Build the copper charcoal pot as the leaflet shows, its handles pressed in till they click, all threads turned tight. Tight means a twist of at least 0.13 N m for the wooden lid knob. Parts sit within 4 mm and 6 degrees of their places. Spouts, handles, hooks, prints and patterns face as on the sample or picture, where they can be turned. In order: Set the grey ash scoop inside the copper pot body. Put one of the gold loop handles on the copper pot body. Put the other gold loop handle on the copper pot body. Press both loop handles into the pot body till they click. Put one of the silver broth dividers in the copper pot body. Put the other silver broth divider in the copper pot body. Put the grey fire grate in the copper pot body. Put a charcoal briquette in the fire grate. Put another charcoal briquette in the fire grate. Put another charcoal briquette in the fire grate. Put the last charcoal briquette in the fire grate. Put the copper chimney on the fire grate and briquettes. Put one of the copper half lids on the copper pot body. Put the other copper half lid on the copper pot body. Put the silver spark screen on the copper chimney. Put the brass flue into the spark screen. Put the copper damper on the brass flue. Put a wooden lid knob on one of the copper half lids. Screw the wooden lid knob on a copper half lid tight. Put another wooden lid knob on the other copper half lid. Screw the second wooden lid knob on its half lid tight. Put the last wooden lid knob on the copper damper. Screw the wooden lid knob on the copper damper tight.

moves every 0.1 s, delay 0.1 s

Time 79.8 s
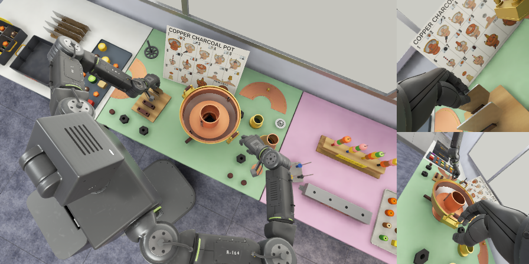C574 R545743300495600507447491584025t513521605i520558606m505558605r492534556l482533550e547678210 L440783389501600510448509415000t513466604i519457605m506456605r492466554l482467549e376684371

L506452491500514500500t506463475i495522488m498519487l501499498
L514445483499524500500t506464476r500500498
L521442474499533500500r500500498l500500498
L526442469499538500500t506464475i494521488r500500498l500500498
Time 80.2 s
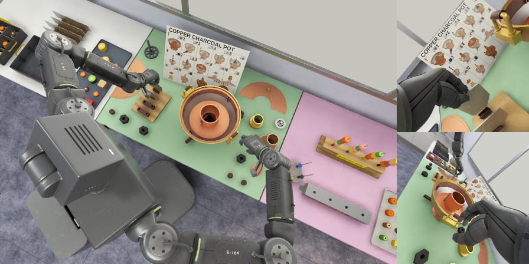C574 R545743300495600507447491584025t513521605i520558606m505558605r492534556l482533550e547678210 L443767386502600509434508425000t512465604i520457605m505457605r492466552l483466547e368675369

L530443465499540500500
L533446463499540500500r500500498l500500498
L536451459498541500500
L539459455498541500500
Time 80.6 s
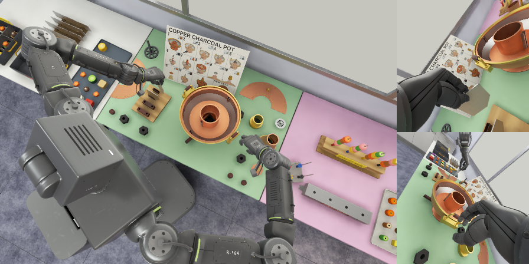C574 R545743300495600507447491584025t513521605i520558606m505558605r492534556l482533550e547678210 L453749375505600506408507461000t512465604i520457605m505456605r492466549l482466545e364669367

L543469451498541500500r499499499l500499499e527505515
L546480448498540500500e541509520
L548490446499540500500e552511523
L548497445499540500500e562510523
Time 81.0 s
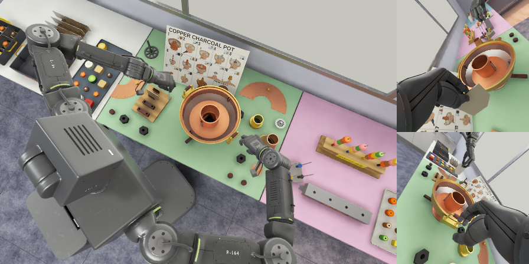C574 R545743300495600507447491584025t513521605i520558606m505558605r492534556l482533550e547678210 L465740361506600502400506499000t512465604i520457605m505456605r492466548l482466544e370670371

L549500444499541501500r500499499l500499499e571512520
L548502444499540501500e578511515
L545505447499538501500
L540509452499535500500
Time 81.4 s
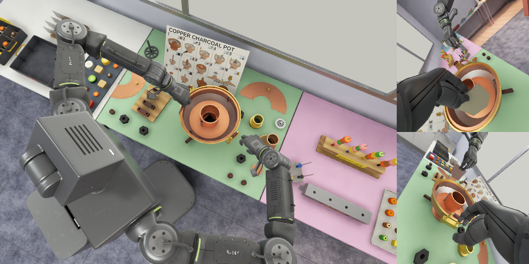C574 R545743300495600507447491585025t513521605i520558606m505558605r492534556l482533550e547678210 L483740342505600498413505548000t512465604i520457605m505456605r491465547l482465543e398675379

L530513464499528500500
L518517477500518500500
L508517489500509500500
hold
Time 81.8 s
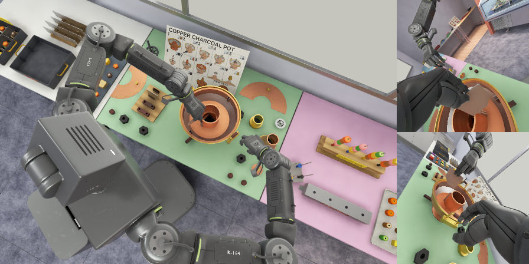C574 R546743300495600507447491584025t513521605i520558606m505558605r492534556l482533550e547678209 L493745330503600496431505572000t512465603i520457605m505456605r491465547l482465543e413679378

hold
hold
hold
hold
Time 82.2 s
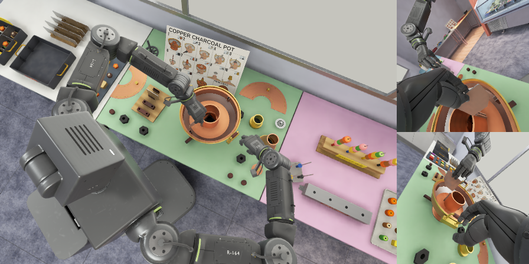C574 R545743300495600507447491584025t513521605i520558606m505558605r492534556l482533550e547678209 L493747330503600496432505573000t512465603i520457605m505456605r491465547l482465543e413680378

L498500500498499498500
L498500500497498497500
L497501500495497495500
L497501500495497495500
L497501499494498495500t506464476i493522487m499518488r500499499
